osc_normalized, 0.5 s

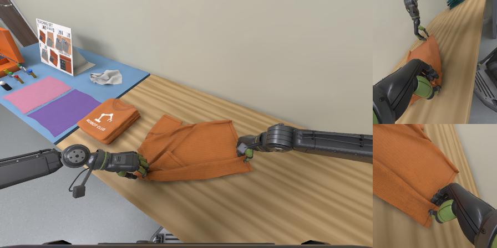R 387 -237 31, -22 -7 -97, 94 25 -23, 20, tips 15 29 124, 22 64 126, 4 65 126, -13 67 123, -29 67 110. L 308 183 30, -1 -19 -98, -21 96 -19, 21, tips 15 -30 124, 21 -64 126, 3 -67 126, -13 -66 123, -29 -67 110. Base. Head 0 50. Camera 98 0 591, 64 0 -77, 0 -100 0

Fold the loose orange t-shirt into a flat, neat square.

[0.137, -0.005, -0.029, 0.074, -0.294, -0.048, 0.32, 0.000, 0.006, 0.002, -0.004, -0.007, 0.000, -0.006, 0.028, 0.003, 0.005, 0.010, 0.000, 0.005, 0.011, -0.004, 0.012, 0.079, -0.001, 0.101, -0.024, 0.037, 0.33, -0.002, -0.008, 0.000, 0.000, 0.000, 0.000, -0.002, -0.004, 0.004, 0.007, -0.012, -0.007, 0.000, 0.000, 0.000, 0.000, 0.000, 0.000, 0.000, 0.000]
